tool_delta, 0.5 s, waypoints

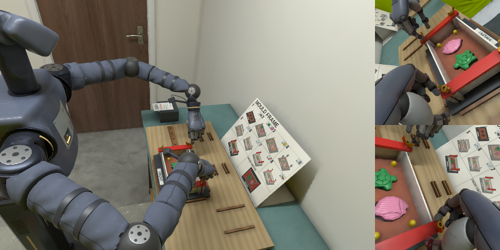R 92 735 592, 1 100 0, 57 0 82, 18, tips 15 24 124, 15 70 126, 6 44 75, -10 40 66, -21 39 59. L 69 736 835, -1 100 0, -22 0 98, 18, tips 15 -24 124, 14 -70 126, 6 -43 75, -10 -40 66, -22 -39 60. Base. Camera 847, 4 62 79, 100 -7 0

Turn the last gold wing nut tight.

R486505500500500493502t500500500i499503500m500500500r500500500l500500500 L508489501500500491502t499500500i500496501m500500500r500500500l500500499 B500500500
